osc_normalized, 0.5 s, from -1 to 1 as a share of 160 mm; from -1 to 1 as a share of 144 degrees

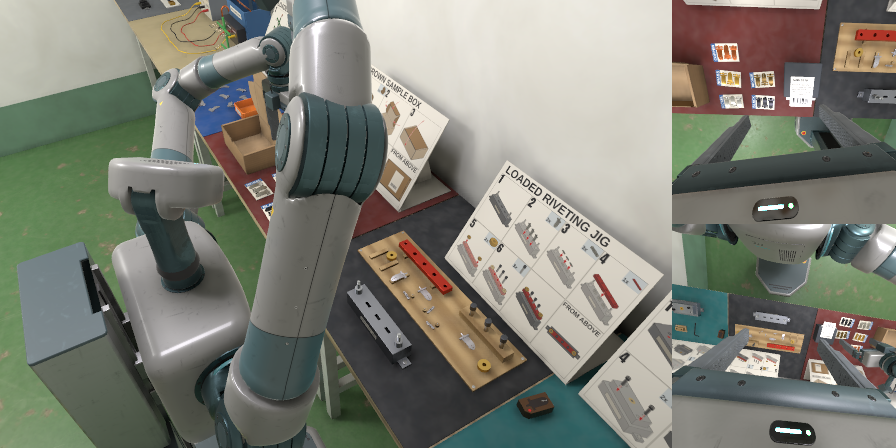R 357 65 1385, 0 0 -100, 0 100 0, 128. L 426 412 1090, 0 0 -100, 16 -99 0, 128. Base. Camera 28 -600 1804, 33 66 -68, 87 -49 -4

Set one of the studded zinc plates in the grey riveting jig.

[0.045, 0.005, -0.116, -0.001, 0.007, 0.000, -0.37, -0.004, -0.006, 0.005, 0.000, 0.000, 0.000, -1.00, 0.000, 0.000, 0.000]
